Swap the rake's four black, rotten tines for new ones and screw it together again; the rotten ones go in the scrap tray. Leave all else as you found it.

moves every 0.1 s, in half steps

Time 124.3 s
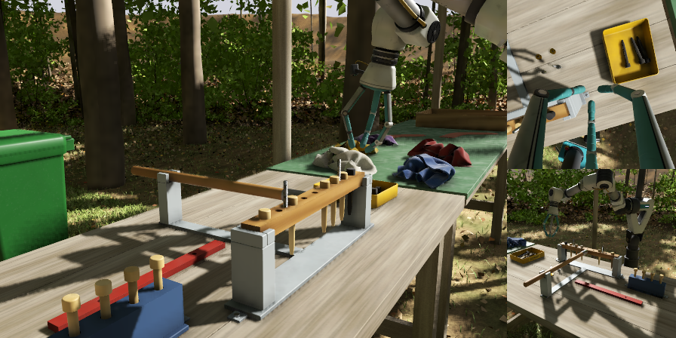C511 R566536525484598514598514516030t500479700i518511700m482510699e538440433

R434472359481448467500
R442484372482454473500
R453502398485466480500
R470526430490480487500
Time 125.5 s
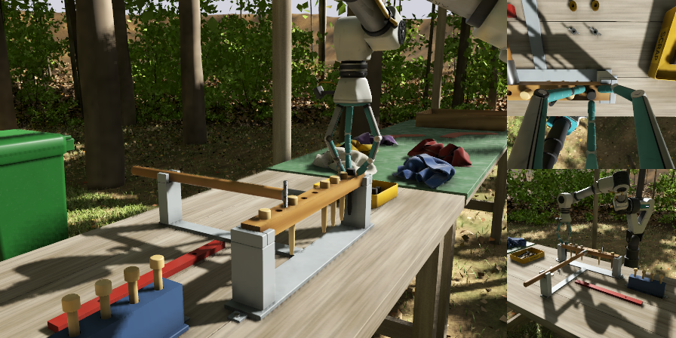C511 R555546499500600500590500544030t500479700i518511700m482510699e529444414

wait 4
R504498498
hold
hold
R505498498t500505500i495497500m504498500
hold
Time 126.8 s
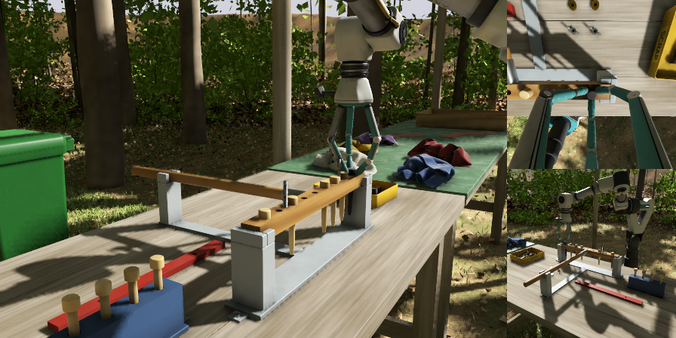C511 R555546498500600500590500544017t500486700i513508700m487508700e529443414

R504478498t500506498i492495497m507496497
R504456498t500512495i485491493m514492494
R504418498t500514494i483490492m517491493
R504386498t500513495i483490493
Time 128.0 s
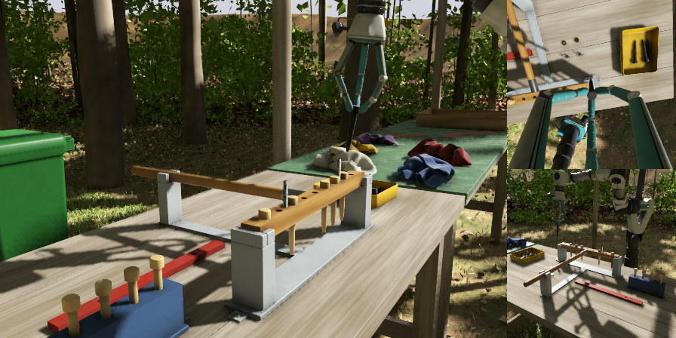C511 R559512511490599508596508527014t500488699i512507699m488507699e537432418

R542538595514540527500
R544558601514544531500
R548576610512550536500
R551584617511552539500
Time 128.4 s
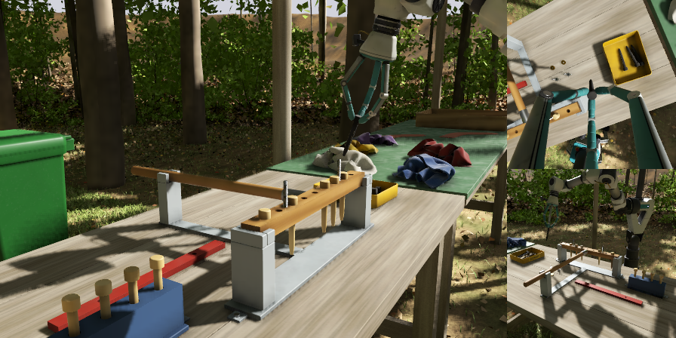C511 R564519528477596517597522505014t500488699i512507699m488507699e543433432

R553588621509552542500
R551590622508552544500
R549592618507550545500
R548592610504548544500
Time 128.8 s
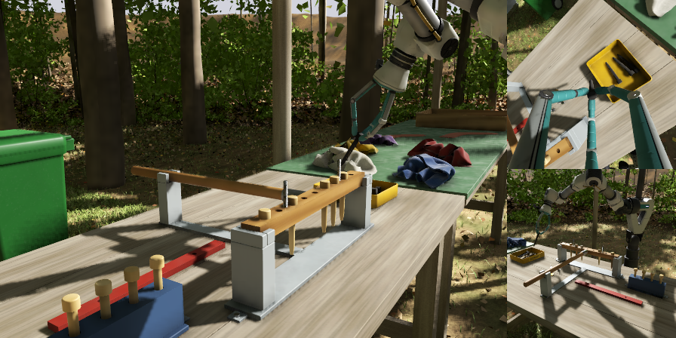C511 R571533548463588529588544481014t500488699i512507699m488507699e553437451

R538584588502540540500t500513496i480489492
R529572562503530531500
R517548534503520521500
hold
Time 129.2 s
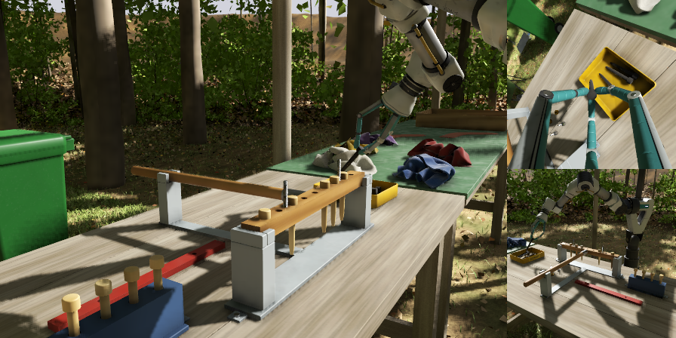C511 R575545561453579538572560465014t500488699i512507699m488507699e562444464

hold
hold
hold
R501520497
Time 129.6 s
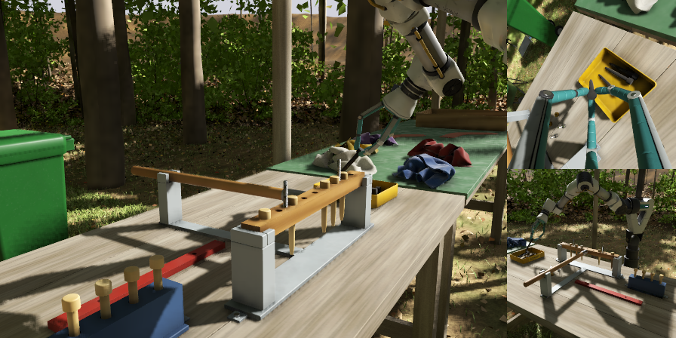C511 R575546561452579539571561465014t500488699i512507699m488507699e563445465

R501544497
R501572497
R501584497
R504582494
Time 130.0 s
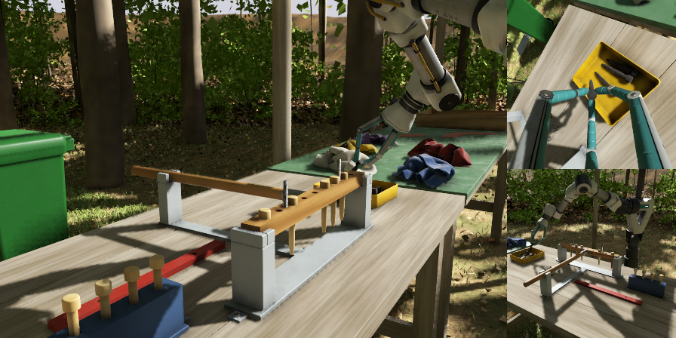C511 R575557561452579539571561465014t500488699i512507699m488507699e564448468

R506572493
R506562493
R508552494i480490491m520491492
R505536496
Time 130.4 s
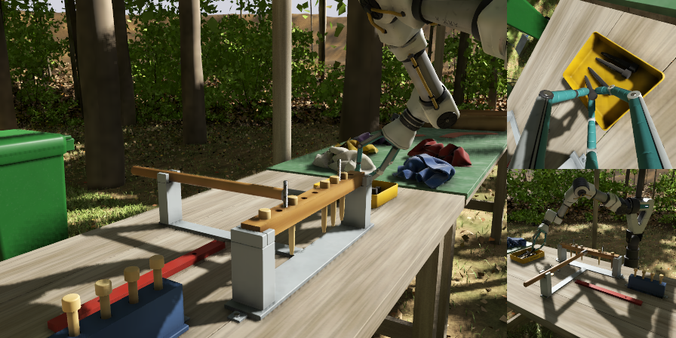C511 R576566560452579539571561465014t500489698i513507699m487507699e566453471

R505520496
Rt500510497i478491491
hold
R501500497
Rt500509497i477492491m522491491
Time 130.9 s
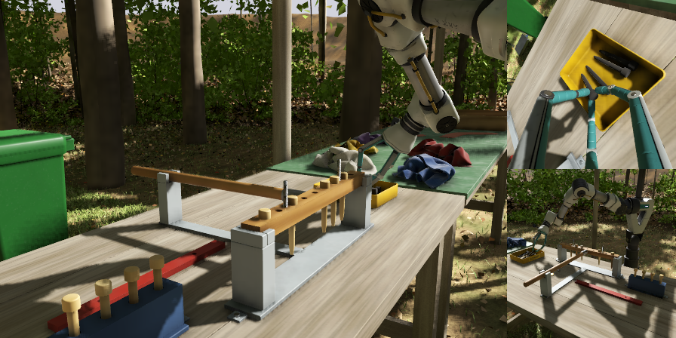C511 R576568560452579539571561465014t500490698i513507700m487508700e566455472

hold
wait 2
R499500498
hold
Rt500508498i477492490m523492490
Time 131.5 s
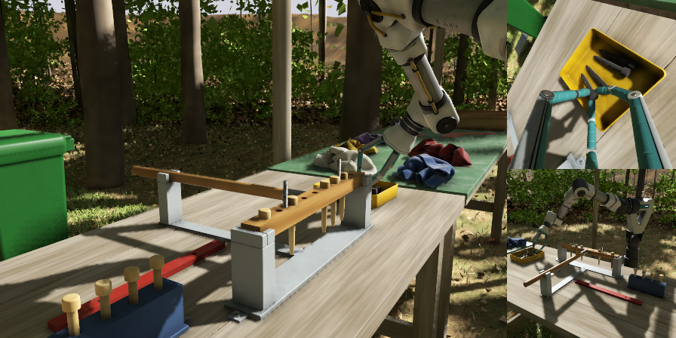C511 R576568560452579539571561465014t500490698i512508700m486508700e566455472

hold
hold
Rt500503499i488496496m512495496
R502498499500498500500t500499500i500499500m500499500
Ri501500500m499500500
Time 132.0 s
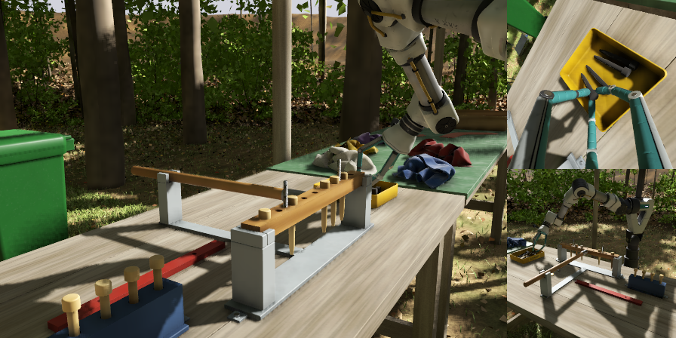C511 R576569560452579539571561465016t500490698i513509700m486509700e566455472

Rt500498500i501501500m499501500
Rt500498500i501501500m499501500
R503496497t500497500i502501500m498501500
Rt500493501i504502500m496502500
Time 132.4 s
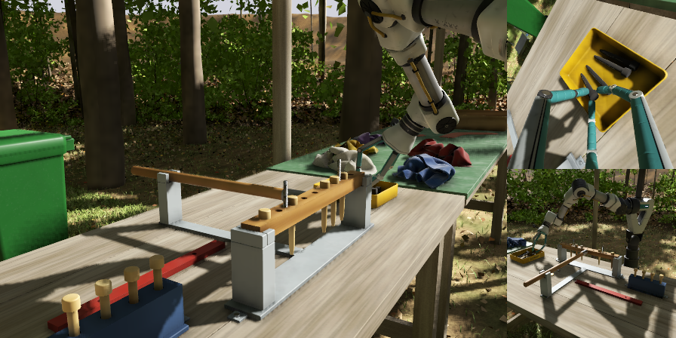C511 R576569560452579539571561465021t500487698i515510700m484510700e566455472

Rt500493501m498501499
Rt500494501i502500499
Rt500497501
hold
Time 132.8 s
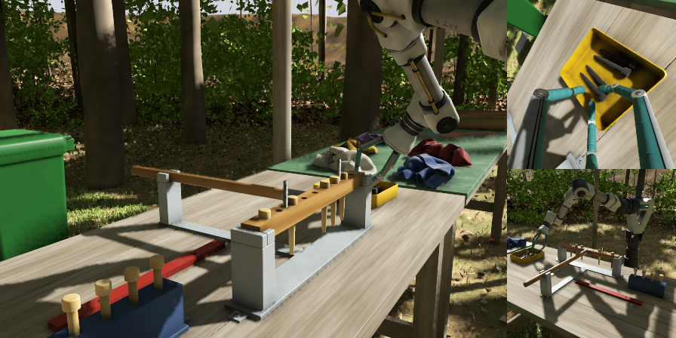C511 R576569560452579539572561465029t500479699i518511699m482511699e566455472

R502496499
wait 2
R508472492
R514444487499500498500
R519406483499496494500e486460473
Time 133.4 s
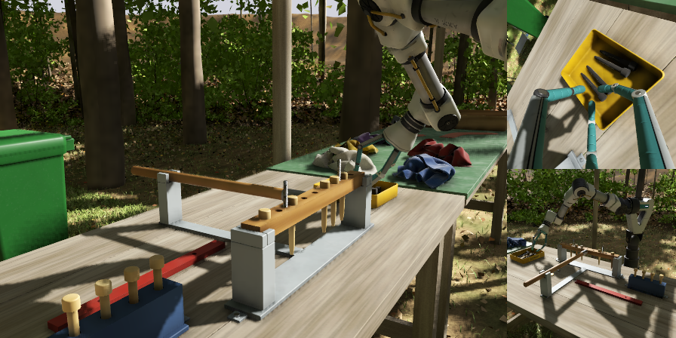C511 R577566559452579539572561465030t500479699i518511699m482511699e566454471

R516384482500490489500
R506386478501488487500
R490400467501488487500
R463422440500486485500
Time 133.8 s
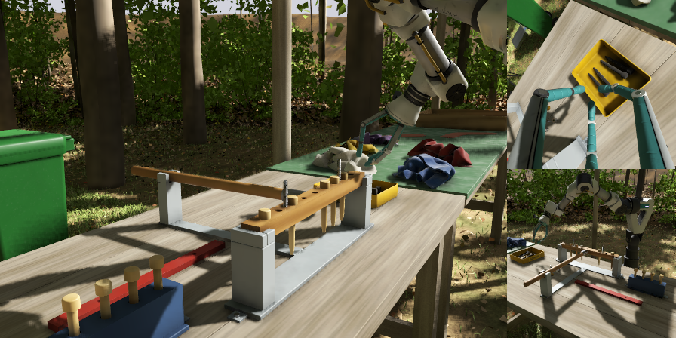C511 R578549556455582537577556469030t500479700i518511699m482511699e561445464

R437436410499484483500
R415446380498480481500
R402450361497478479500
R394454352497478479500e421454349
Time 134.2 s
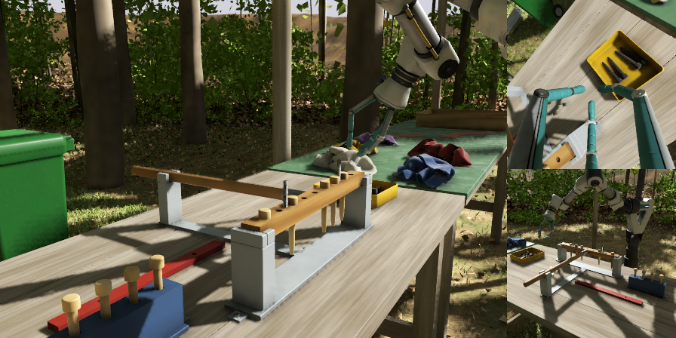C511 R567540541460586533584548477030t500479700i518511699m482511699e550436447

R393458350497476477500e428462340
R393468350497476479500
R396478351497476479500
R395488349496476480500
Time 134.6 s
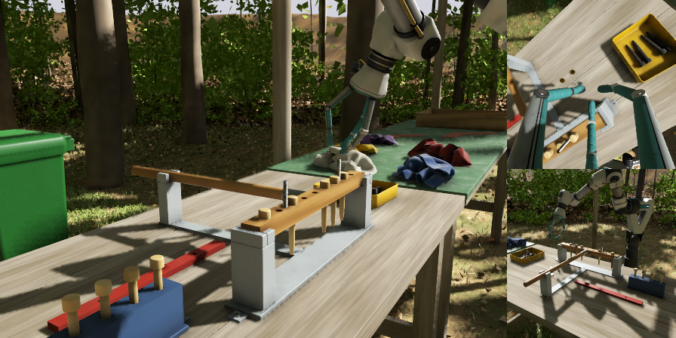C511 R550535517467590528592538487030t500479700i518511699m482511699e539431420

R393494346495476478500
R391496345493476479500e470514336
R390498343494474481500e482518340
R390498343494474481500e494520346
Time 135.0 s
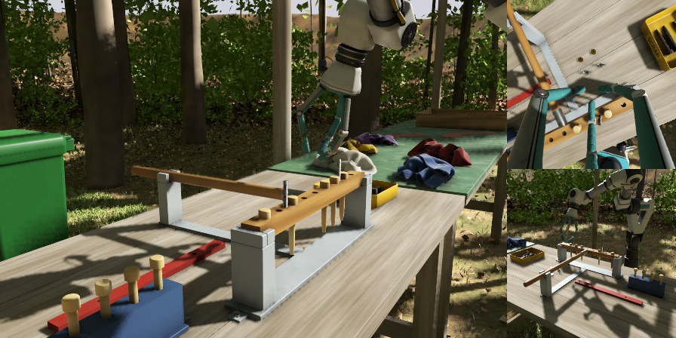C511 R533535493474594522596527499030t500479700i518511699m482511699e533432393

R391498345494474481500
R391500345494474481500
R391502345492474482500
R390504343492474482500
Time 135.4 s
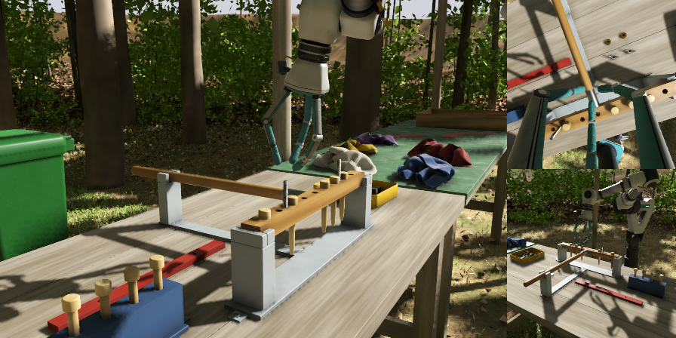C511 R518535472481597517598518510030t500479700i518511699m482511699e534437368

R390502343490474482500
R390502343491474484500
R391504345491474484500
R391504345491474484500e515530443
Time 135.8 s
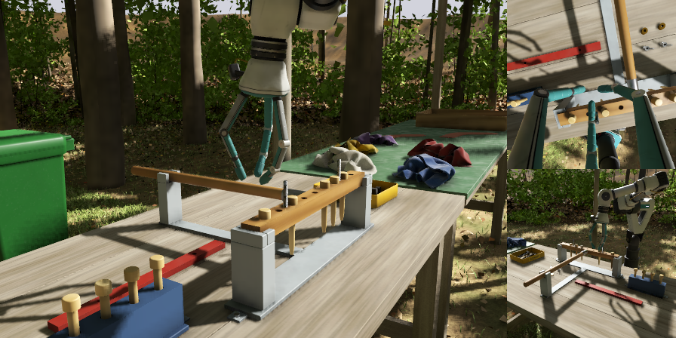C511 R499536444489599510597508524030t500479700i518511699m482511699e538443352

R391506345489474485500
R392512347489474485500
R392518348488474488500
R397526355491478489500
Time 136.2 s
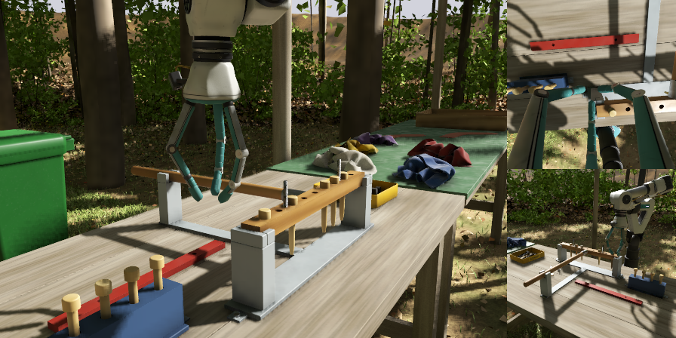C511 R482538420497600504593502538030t500479700i518511699m482511699e540448345

R406526364492484492500
R424524387
R444518411
R467510445
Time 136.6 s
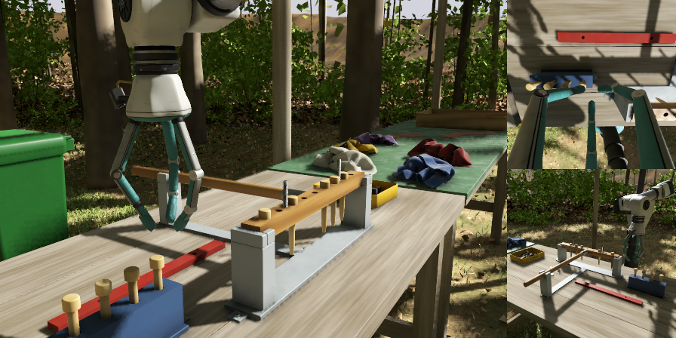C511 R468542401501600501590499544030t500479700i518511699m482511699e539454342

R483504470
hold
hold
hold
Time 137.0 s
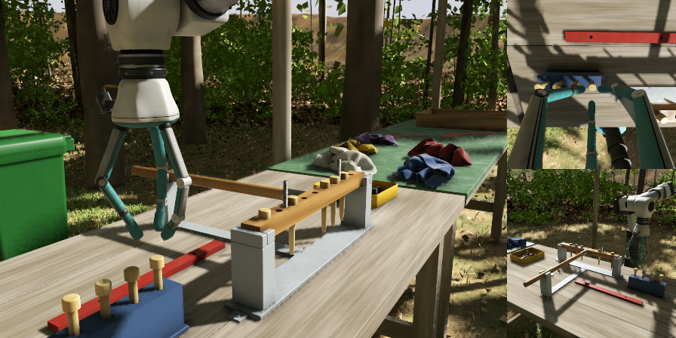C511 R466543398500600500590500544030t500479700i518511699m482511699e539455341

hold
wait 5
R504514500
R507532501
R507546501
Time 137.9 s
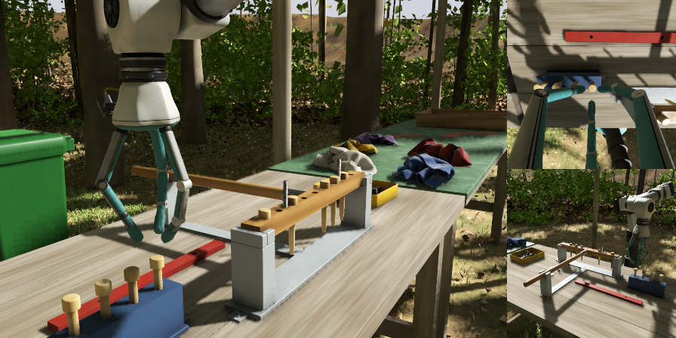C511 R466545398500600500590500544030t500479700i518511699m482511699e538455341

R505550502
R504544500e488510512
R504534500e489504514
R504522498e491496515
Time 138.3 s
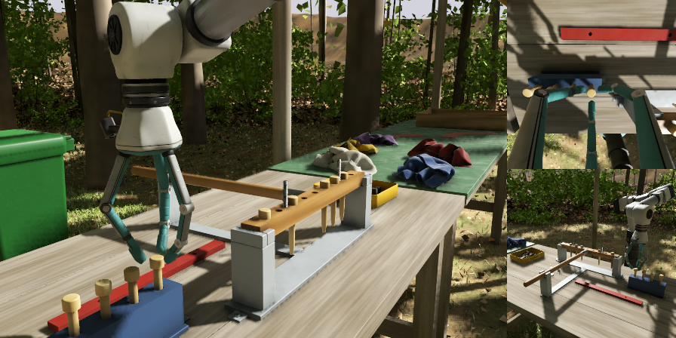C511 R466553398500600500590500544030t500479700i518511699m482511699e537458342

Re492498512
hold
R502498499
hold
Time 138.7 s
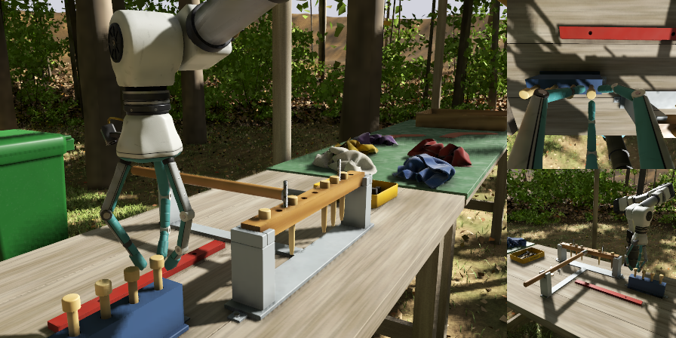C511 R466554398500600500590500544030t500479700i518511699m482511699e537457342

hold
Rt500503500i498499500m502498500
R502496499498500501500t500505500i497498500m504497500
Rt500505500i497498500
Rt500505500i497498500m504498500
Rt500505500i497498500m504498500
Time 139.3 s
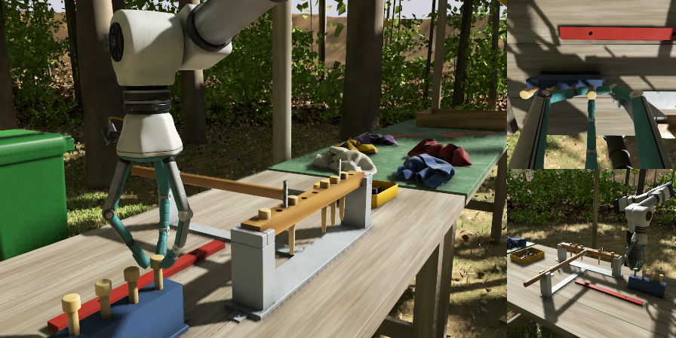C511 R466554398500600499590500544021t500484699i515509699m485508699e537456343

R503494497t500505500i497498500m504498500
R504478498t500501500i500501500m500499500
R504454498t500506498i493496498m507495497
R502414499t500511495i485491494m514491493
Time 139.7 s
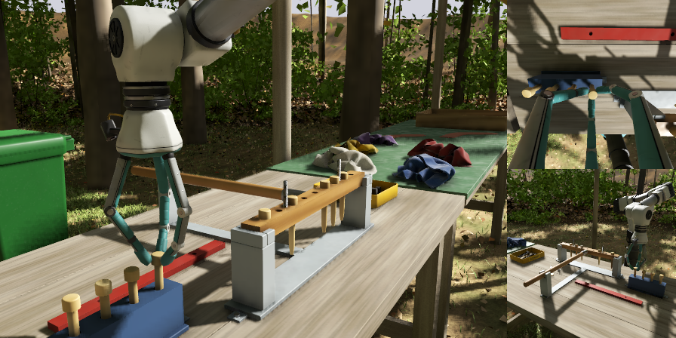C511 R466552398500600499590500544017t500487700i514509699m487507700e537455343

R504382498t500515494i480488492m520489492
R510360507
R521356517t500513495
R538374538
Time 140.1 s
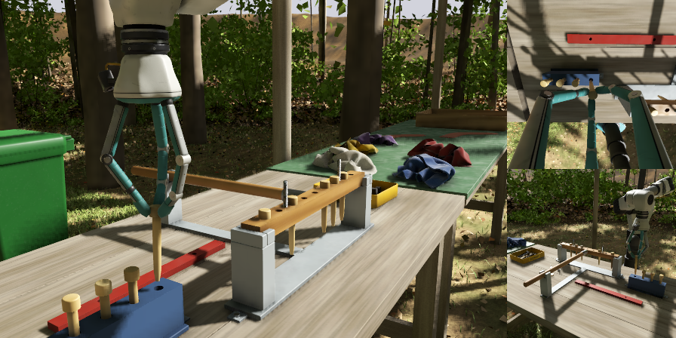C511 R467533399500600499590501544014t500489698i513508699m488507699e541447343

R556398558
R578424584
R594442601
R605454611
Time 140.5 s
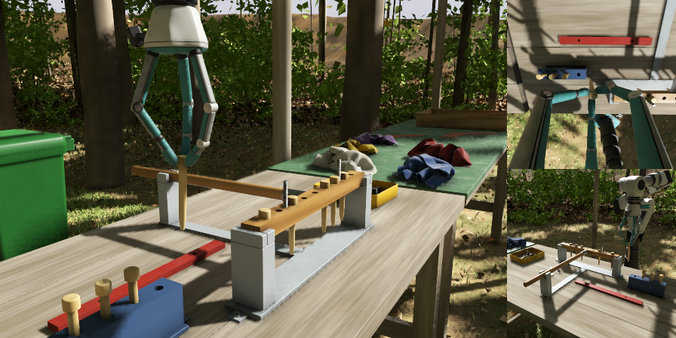C511 R477520411500600499590501544014t500489698i513508699m488507699e544439346

R610458618
R611462620e508448553
R611464620e507448560
R612468621e505450566
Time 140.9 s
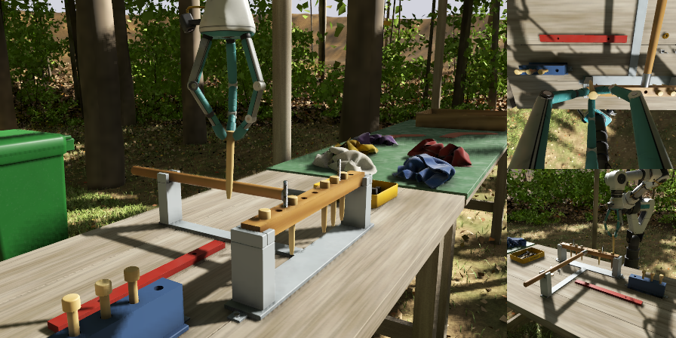C511 R491514427499600499590501544014t500489698i513508699m488507699e546430354

R613472619e503454571
R614476621t500512496i480490492m519491492e501456578
R614480621e502458584
R614482621e502460591
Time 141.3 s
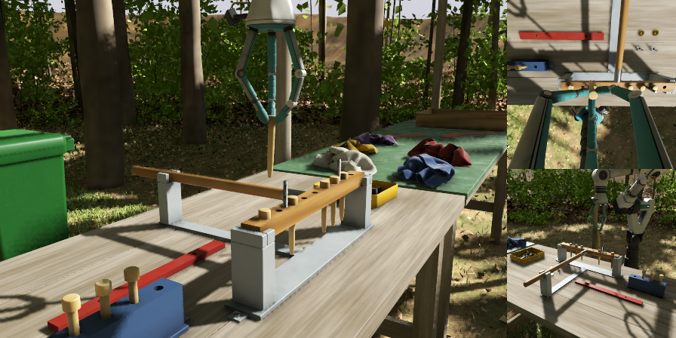C511 R508510446499600499590501544014t500489698i513508699m488507699e548422365

R614482621e505462596
R614482621e508464603
R615482622
R615484622
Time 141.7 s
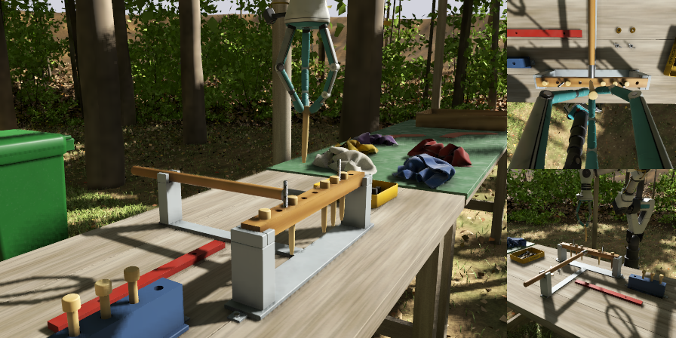C511 R528507467499600499590501544014t500489698i513508699m488508699e550416380

R615486622
R614494621
R610504618
R600520605
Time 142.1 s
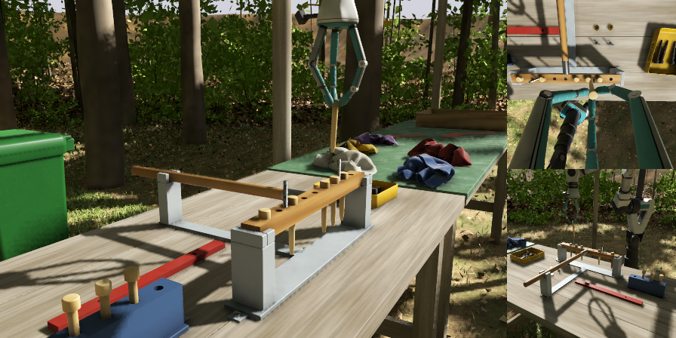C511 R543506484499600499590501544014t500489698i513508699m488508699e553411398

R584536588
R558548558
R533552531
R516540511
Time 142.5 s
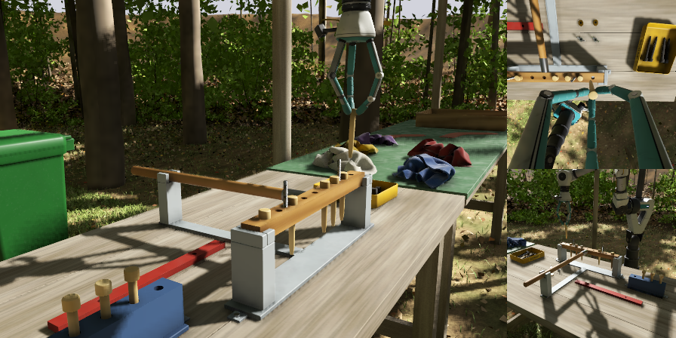C511 R555512498500600499590501544014t500489698i513508699m488508699e556411410

R507524501t500511496i479490491
R504510498502500499500
hold
hold
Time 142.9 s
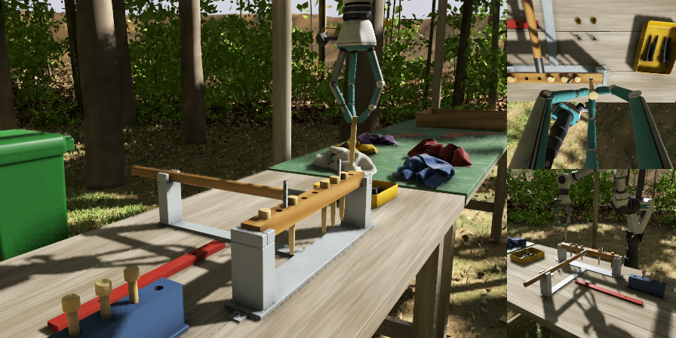C511 R556517499500600499590500544014t500489698i513508699m488507699e555412411

hold
R504514498
R503534501
R503552501
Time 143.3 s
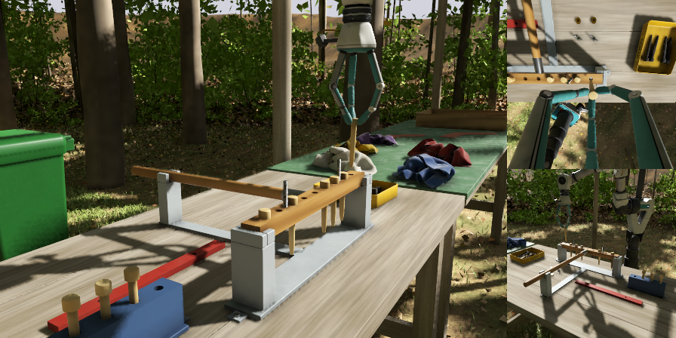C511 R556518499500600500590500544014t500489698i513508699m488507699e555412412

R502564499
R501578497
R499590494503500501500
R497598493
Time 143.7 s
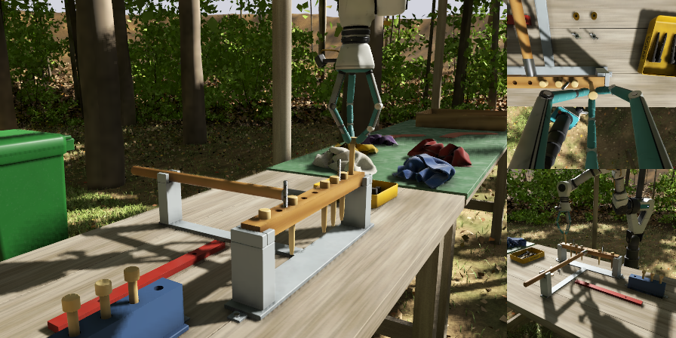C511 R555530499500600499590500544014t500489698i513508699m488507699e554414416

R499596494t500511497m520492492
R499578494
R500556496
R502532495
